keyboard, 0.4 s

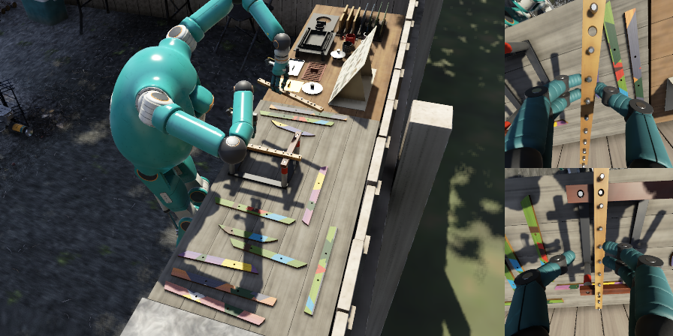R -47 1198 1439, 4 100 1, 34 -2 94, 37, tips 0 -28 145, 12 27 147, -12 27 147. L 99 1185 1772, -1 100 0, 63 0 78, 13, tips 0 15 145, 12 -15 146, -12 -15 146. Base. Camera 2134, -2 69 73, 100 2 0

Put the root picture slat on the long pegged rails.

R> d4 f22 s99 L> f2 s45 e36 x13 thumb 0 0 1 index 0 0 -1 middle 0 2 -1
